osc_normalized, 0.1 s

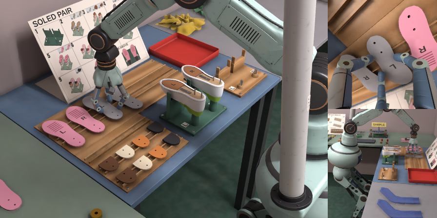R 554 148 28, 0 0 -100, 90 43 0, 50, tips 0 -31 146, 33 18 146, -28 13 146. Base. Camera -301 861 849, 52 -60 -61, -75 -66 1

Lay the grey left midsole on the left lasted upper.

[-0.060, -0.046, 0.088, 0.000, 0.000, 0.000, 0.53, 0.000, 0.000, 0.000, 0.000, 0.000, 0.000, 0.000, 0.000, 0.000, 0.000, 0.000, 0.000]
